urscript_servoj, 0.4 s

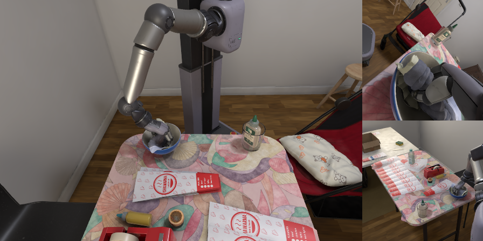R joints 150 60 -63 83 43 -61 -151, 219 -525 34, -1 -1 -100, 75 67 -2, 22, tips 12 23 104, 18 57 105, 3 57 106, -11 56 102. Torso joints 716. Camera 735 -798 621, -62 44 -65, 63 77 -8
servoj([2.6102, 1.0469, -1.0962, 1.4551, 0.7569, -1.0694, -2.6329])
rq_move(186)
set_thumb([0.012, 0.023, 0.104])
set_index([0.018, 0.057, 0.105])
set_middle([0.003, 0.057, 0.106])
set_ring([-0.011, 0.056, 0.102])
set_torso([0.716])

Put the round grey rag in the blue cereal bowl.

servoj([2.6394, 0.9873, -1.1402, 1.4870, 0.7676, -1.1022, -2.6254])
rq_move(134)
set_thumb([0.012, 0.012, 0.104])
set_index([0.018, 0.067, 0.105])
set_middle([0.003, 0.067, 0.105])
set_ring([-0.011, 0.068, 0.102])
